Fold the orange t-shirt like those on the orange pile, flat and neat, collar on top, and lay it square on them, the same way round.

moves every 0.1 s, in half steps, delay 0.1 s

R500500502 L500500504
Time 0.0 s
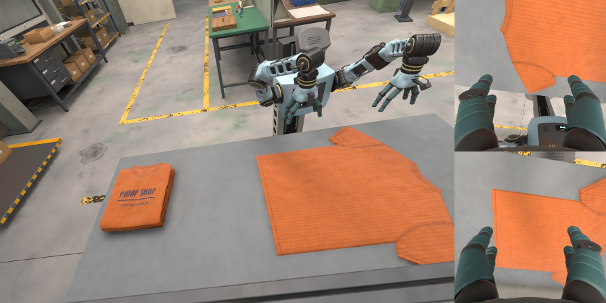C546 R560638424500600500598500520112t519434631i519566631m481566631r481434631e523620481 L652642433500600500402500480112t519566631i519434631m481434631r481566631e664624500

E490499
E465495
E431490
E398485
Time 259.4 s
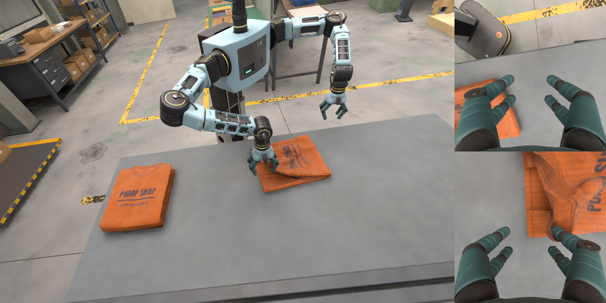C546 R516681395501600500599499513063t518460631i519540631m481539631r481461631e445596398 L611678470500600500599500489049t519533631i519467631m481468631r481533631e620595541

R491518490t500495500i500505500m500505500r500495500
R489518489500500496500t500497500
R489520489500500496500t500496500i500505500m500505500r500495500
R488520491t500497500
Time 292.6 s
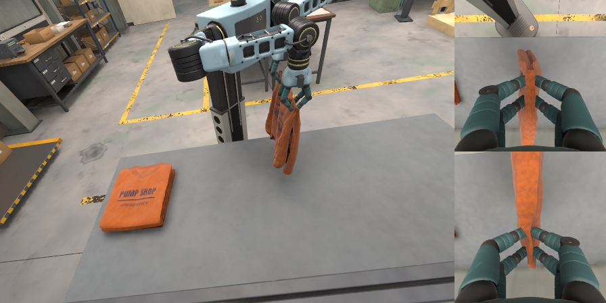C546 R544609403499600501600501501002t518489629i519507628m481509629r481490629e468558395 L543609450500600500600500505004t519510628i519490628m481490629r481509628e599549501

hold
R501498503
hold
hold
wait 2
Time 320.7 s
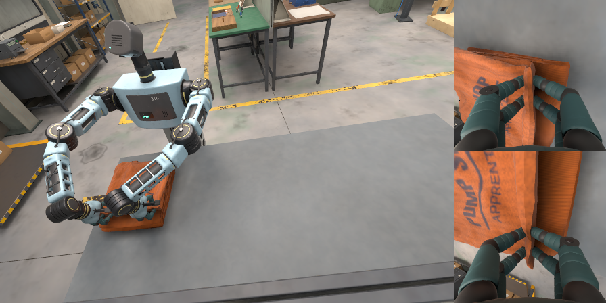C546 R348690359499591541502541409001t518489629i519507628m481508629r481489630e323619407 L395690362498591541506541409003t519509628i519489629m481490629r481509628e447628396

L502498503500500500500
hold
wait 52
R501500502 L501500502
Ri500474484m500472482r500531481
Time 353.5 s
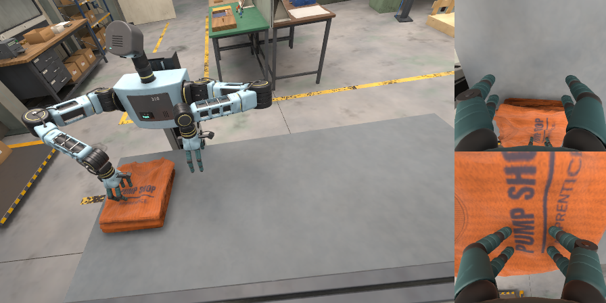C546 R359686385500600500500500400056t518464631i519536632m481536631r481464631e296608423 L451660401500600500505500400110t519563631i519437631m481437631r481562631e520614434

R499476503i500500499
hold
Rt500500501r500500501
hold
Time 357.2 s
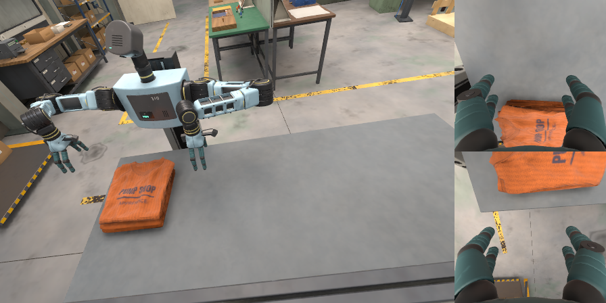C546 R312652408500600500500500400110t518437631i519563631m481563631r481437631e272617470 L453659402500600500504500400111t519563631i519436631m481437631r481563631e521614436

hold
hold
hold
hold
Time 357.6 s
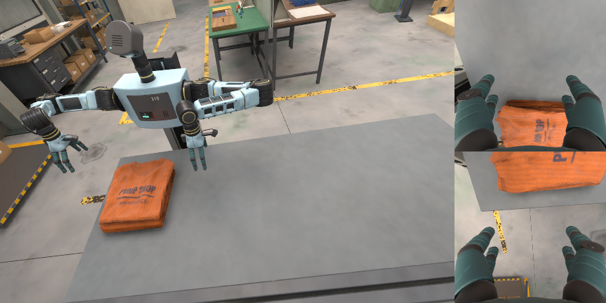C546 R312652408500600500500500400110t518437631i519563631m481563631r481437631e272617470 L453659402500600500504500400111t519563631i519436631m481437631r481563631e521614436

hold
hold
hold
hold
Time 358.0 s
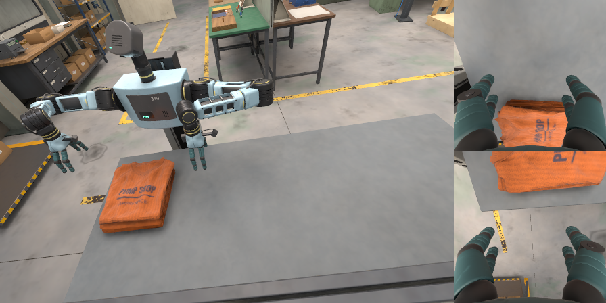C546 R312652408500600500500500400110t518437631i519563631m481563631r481437631e272617470 L453659402500600500504500400111t519563631i519436631m481437631r481563631e521614436

hold
hold
hold
hold
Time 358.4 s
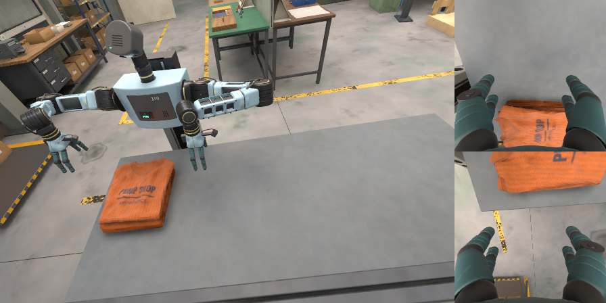C546 R312652408500600500500500400110t518437631i519563631m481563631r481437631e272617470 L453659402500600500504500400111t519563631i519436631m481437631r481563631e521614436

done
